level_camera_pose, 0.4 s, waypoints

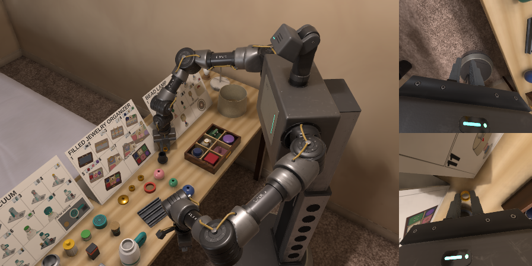R -161 1380 1259, -1 100 0, 98 1 18, 22. L -45 1279 672, 0 100 0, -14 0 99, 20. Base. Camera 1410, 1 71 70, 100 -1 0
R460845565499600500598501518022 L489820418500600500486500599020 B500500500

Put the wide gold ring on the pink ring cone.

R469830564500600500598500518017
